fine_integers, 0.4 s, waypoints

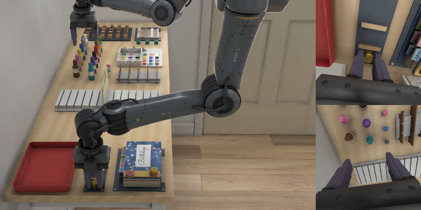R 541 -374 182, 0 0 -100, -100 0 0, 75. L 428 271 18, 0 0 -100, -100 0 0, 22. Base. Camera 240 1187 872, 0 -84 -54, -100 -1 1
54064,-37437,18220,22156,-22219,-18,7539,42840,27134,1834,22180,-22192,9,2223,0,0,0

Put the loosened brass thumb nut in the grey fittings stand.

54067,-37407,18215,22156,-22221,-22,7539,42887,27134,1804,22235,-22161,4,3423,-2,-4,0
